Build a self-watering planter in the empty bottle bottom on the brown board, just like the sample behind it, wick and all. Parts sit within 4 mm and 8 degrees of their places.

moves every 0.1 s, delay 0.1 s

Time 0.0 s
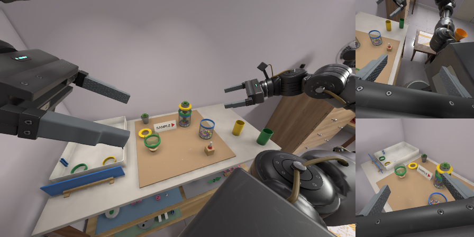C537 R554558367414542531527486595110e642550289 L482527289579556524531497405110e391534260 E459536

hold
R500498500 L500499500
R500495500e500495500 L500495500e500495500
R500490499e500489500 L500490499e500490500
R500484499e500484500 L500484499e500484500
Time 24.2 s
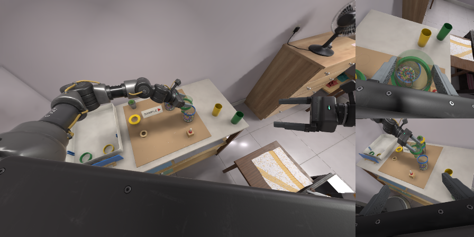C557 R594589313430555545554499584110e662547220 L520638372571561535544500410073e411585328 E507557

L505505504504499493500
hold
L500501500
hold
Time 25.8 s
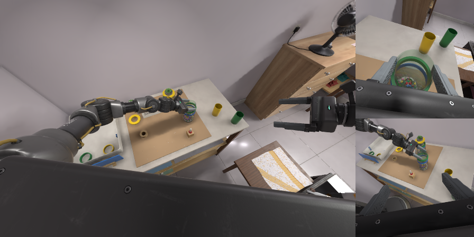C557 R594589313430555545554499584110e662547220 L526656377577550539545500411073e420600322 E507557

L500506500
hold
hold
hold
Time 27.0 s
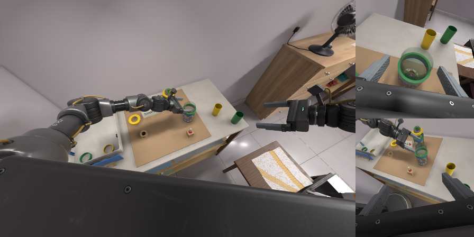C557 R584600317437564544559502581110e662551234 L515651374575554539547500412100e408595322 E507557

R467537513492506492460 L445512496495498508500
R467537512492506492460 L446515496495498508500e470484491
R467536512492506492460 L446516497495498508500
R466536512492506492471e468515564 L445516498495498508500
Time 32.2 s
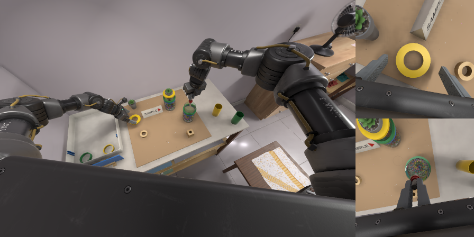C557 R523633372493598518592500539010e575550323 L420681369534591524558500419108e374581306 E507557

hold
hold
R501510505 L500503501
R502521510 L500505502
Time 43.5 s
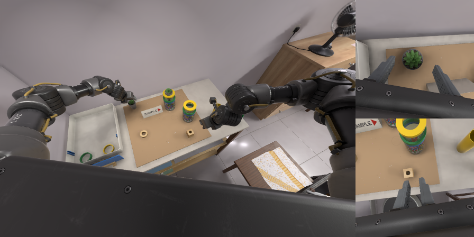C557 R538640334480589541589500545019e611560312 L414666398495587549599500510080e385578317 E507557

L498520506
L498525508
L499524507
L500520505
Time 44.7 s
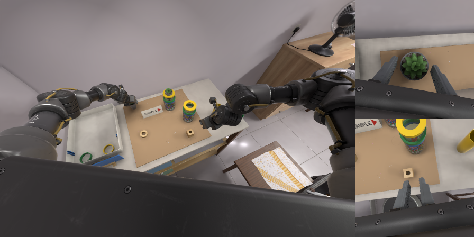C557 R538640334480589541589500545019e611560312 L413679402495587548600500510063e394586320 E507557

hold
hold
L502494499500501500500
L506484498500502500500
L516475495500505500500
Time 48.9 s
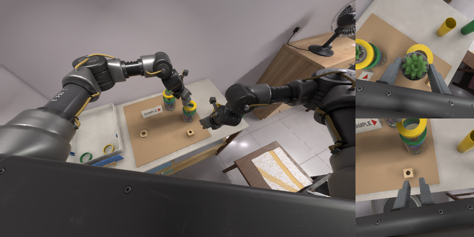C557 R539640334480589541589500545019e612560312 L517634374535587534569500428056e434565338 E507557

L517524502
L506531501
L499528500
L497520500
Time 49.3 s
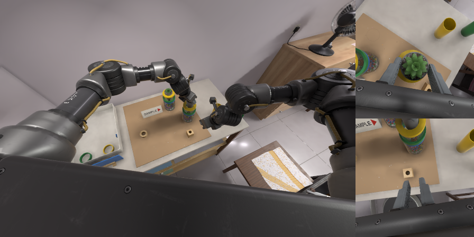C557 R538640334480589541589500545019e611560312 L524643375535588533569500428055e441570337 E507557

L498514500
L500511500500500500520
L500507500
hold
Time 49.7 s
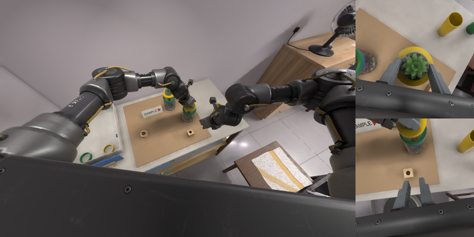C557 R538640334480589541589500545019e611560312 L524651376535588534569500428058e442575336 E507557

hold
L499498499
L498490498
L496480496
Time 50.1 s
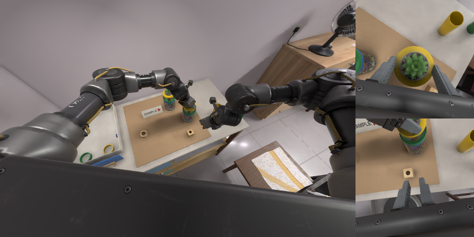C557 R538640334480589541589500545019e611560312 L523651375535588533569500428075e441575336 E507557

L489470494500498500500
L482464492499496501500
L471466492499494501500
L463473493499493501500
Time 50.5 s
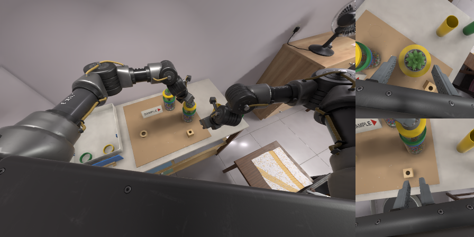C557 R538640334480589541589500545019e611560312 L519640373534588534571500430075e436569338 E507557

L457479493498492501500
L457482494498492501500
L464487495498494501500
L475491497499496501500
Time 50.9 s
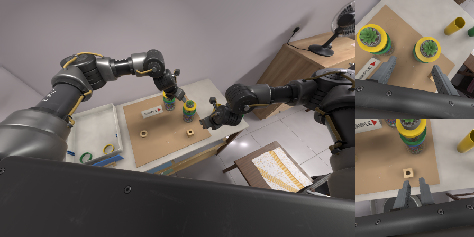C557 R538640334480589541589500545019e611560312 L503630370529588536578500438075e423563337 E507557

L487495498499497501500
hold
hold
hold
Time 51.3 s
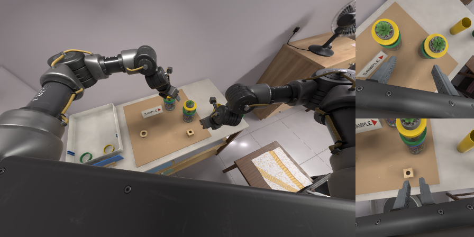C557 R538640334480589541589500545019e611560312 L496628370527589537581500442075e418561337 E507557

L499500500
hold
hold
L499500499
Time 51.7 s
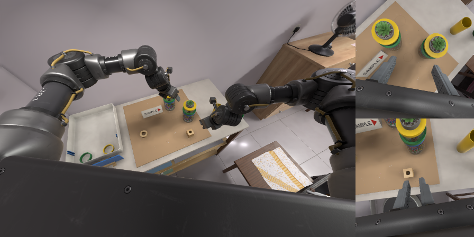C557 R538640334480589541589500545019e611560312 L496628370527589536581500442075e418561337 E507557

hold
hold
hold
hold
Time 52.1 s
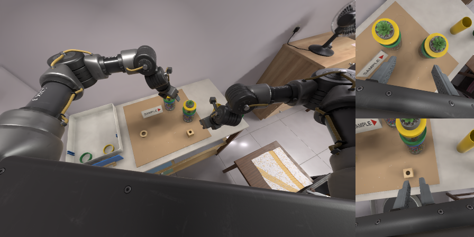C557 R538640334480589541589500545019e611560312 L496628369527589537581500442075e418561337 E507557

hold
hold
hold
hold
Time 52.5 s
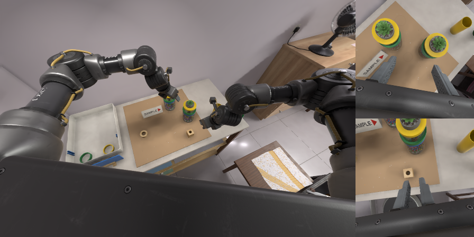C557 R538640334480589541589500545019e611560312 L496628369527589536581500442075e418561337 E507557

hold
hold
hold
hold
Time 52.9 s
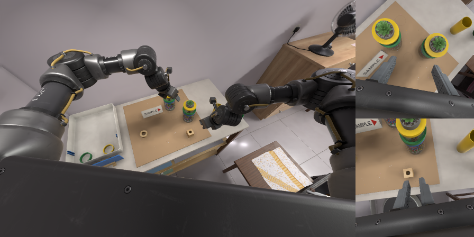C557 R538640334480589541589500545019e611560312 L496628369527589536581500442075e418561337 E507557

done
